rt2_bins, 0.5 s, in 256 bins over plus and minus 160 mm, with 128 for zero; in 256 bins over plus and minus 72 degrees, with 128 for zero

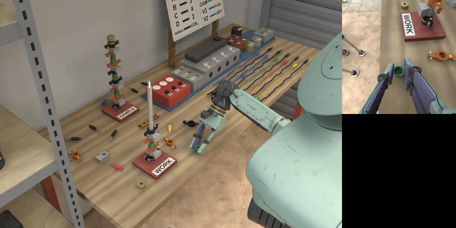R 701 -206 754, -5 64 -77, 100 9 0, 21. Base. Camera -7 503 1674, 62 -50 -61, -63 -78 0

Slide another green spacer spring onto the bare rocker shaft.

0 133 157 207 128 128 105 216 128 128 128
